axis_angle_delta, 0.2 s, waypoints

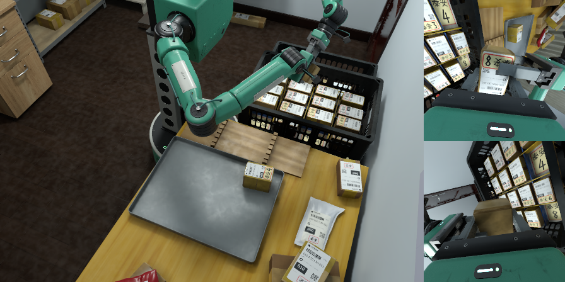R 584 -48 1025, 16 70 -69, -16 -68 -72, 73. L 564 -11 1036, -17 -68 -72, -17 -70 70, 66. Base. Camera 771 -1138 1916, -30 53 -79, 87 49 0

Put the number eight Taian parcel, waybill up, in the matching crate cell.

right position: 0.0 0.0 0.0; rotation: 0.88 0.47 0.02 0.1; gripper: 7.0
left position: 0.1 0.0 0.0; rotation: 0.07 -0.02 1.00 0.4; gripper: 6.4
base: 0.0 0.0 0.0
